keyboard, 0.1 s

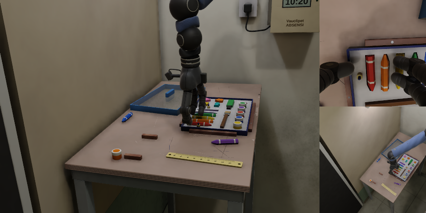R 91 398 1048, 3 100 9, 39 -9 92, 62, tips 0 -42 168, 15 43 174, -15 43 174. Base. Camera 437, -2 32 95, 100 5 0

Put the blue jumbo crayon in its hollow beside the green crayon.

> a5 r11 w2 e8 j1 z10 index 0 5 3 middle 0 5 3
